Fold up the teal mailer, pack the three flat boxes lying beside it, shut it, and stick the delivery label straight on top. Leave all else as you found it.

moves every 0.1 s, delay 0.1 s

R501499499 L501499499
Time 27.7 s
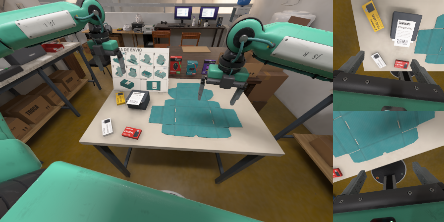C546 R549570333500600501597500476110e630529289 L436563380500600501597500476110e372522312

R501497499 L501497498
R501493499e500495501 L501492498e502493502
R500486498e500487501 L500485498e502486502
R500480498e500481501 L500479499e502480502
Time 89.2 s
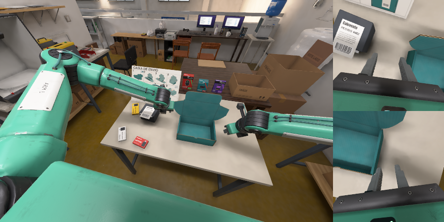C546 R589631338502592540597488522030e653543261 L497628378506589545599500487051e408542343

R498493459485474495500e506501485 L444507536487490500500
R497494456485474496500e504497487 L444511534487490500507
R497494454486474496500 L444514533487491500500
R496495453486474496500 L444515533487491500506
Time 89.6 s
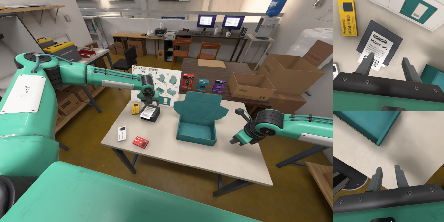C546 R589628321497598520581490558030e656542252 L474630393502596527600498500066e395543337

R495495457488477496500 L445517533488492500500
R496496464490482497500 L447519533489492500507e503518503
R498498479493490498500 L450522531490492500500e510520507
R500500492 L456524528491493500500e516521510
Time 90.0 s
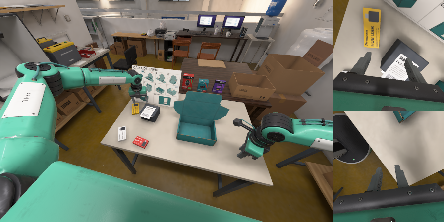C546 R587626304499600503557498582030e658541248 L451638407500600509599499513079e392551336

R500500498 L469529519494496500500
L483529510
L494519503
hold
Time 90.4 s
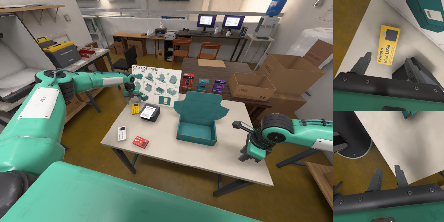C546 R587626302500600500555500584030e657540248 L437649416500600499598500519079e397559338

hold
R500500499
hold
hold
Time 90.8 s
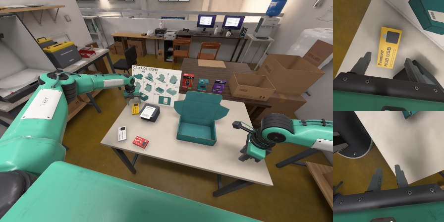C546 R587626302500600500555500584030e657540248 L437651417500600500598500519079e398560339

hold
hold
hold
L500513498
L500526498
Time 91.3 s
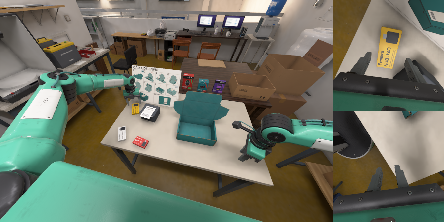C546 R587626302500600500555500584030e657540248 L437651417500600500598500519079e398560339

L499530498
L500525499
L500519499
L500513499e510508503
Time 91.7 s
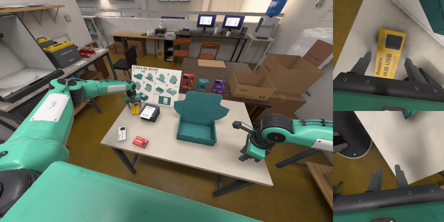C546 R587626302500600500555500584030e657540248 L437664416500600500598500519079e401568340

hold
L500501499
L499499498
L499499498500500500460
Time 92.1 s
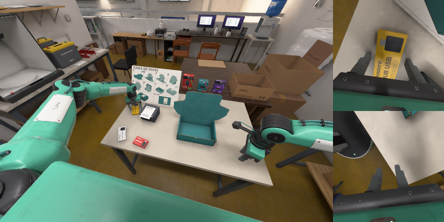C546 R587626302500600500555500584030e657540248 L437666416500600500598500519079e402569340

L499498499500500500460
L500499499500500500460
L500499499500500500490
L500494499500500500490
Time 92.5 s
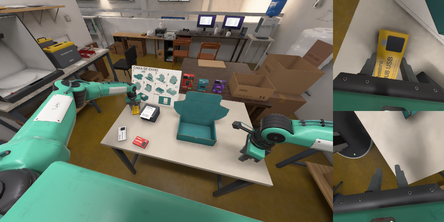C546 R587626302500600500555500584030e657540248 L437666416500600500598500519054e402569340

L500484499500500500490
L500476499
L500474499
L500480499
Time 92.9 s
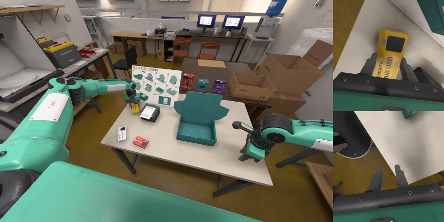C546 R587626302500600500555500584030e657540248 L437658416500600500598500519054e399565339

hold
hold
L500499499
hold
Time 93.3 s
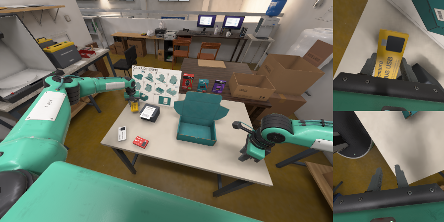C546 R587626302500600500555500584030e657540248 L437656416500600500598500519054e399564339

L502492494500502500500
L505482485500506500500
L512471472500512500500e483478493
Re499502502 L520466458500519500500e478473489
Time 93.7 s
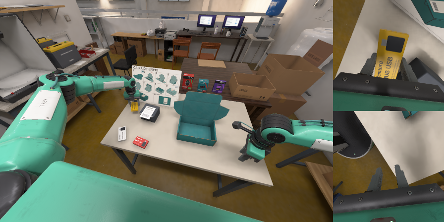C546 R587626301500600500555500584030e657540248 L438652412500600500599500513054e396561338

L529464449499524500500e480475488
L536466446499526500500e485480490
L542469448499527499500e495484496
L548474450499528499500e505486502
